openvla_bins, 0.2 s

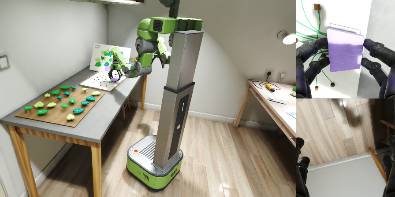R 95 -359 1995, -10 89 45, -90 -28 34, 126, tips 18 -74 147, 18 74 147, -18 74 147, -18 -74 147. L -308 -189 1740, -10 89 45, 96 21 -18, 53, tips 18 34 146, 18 -35 147, -18 -34 147, -18 34 146. Base. Camera 714, 10 -89 -45

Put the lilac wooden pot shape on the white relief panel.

128 128 128 128 128 128 255 128 128 128 128 128 128 128 128 128 128 128 128 128 132 130 128 128 128 76 128 128 128 128 128 128 128 128 128 128 128 128 128 128 128
